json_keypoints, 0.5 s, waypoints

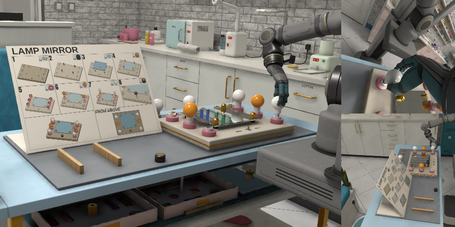R 369 -101 955, 0 0 -100, -86 51 0, 37, tips 13 13 105, 20 62 106, 5 63 105. Base. Camera -549 951 1234, 80 -55 -24, -56 -83 4
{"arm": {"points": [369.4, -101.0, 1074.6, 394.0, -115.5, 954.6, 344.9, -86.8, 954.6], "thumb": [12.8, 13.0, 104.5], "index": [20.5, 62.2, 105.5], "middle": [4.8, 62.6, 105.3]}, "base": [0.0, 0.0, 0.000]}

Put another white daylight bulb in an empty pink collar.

{"arm": {"points": [368.9, -100.9, 1069.7, 386.2, -113.1, 949.7, 351.8, -89.2, 949.6], "thumb": [14.1, 30.7, 101.4], "index": [19.4, 54.2, 103.5], "middle": [4.6, 55.2, 103.1]}, "base": [0.1, 0.1, 0.000]}
